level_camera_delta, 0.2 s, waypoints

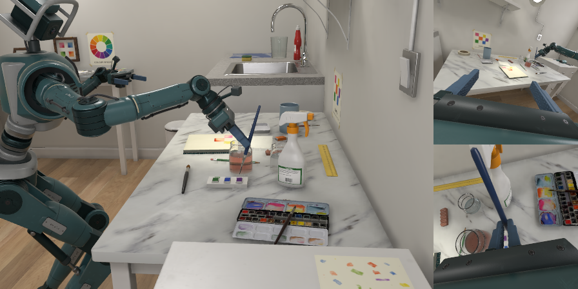R 71 371 1168, 64 77 -3, -5 0 -100, 9. L -384 302 1929, 84 7 -53, -53 -1 -85, 110. Base. Camera 507, -1 31 95, 100 3 0

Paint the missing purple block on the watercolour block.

R501499501500500500491 B500500500
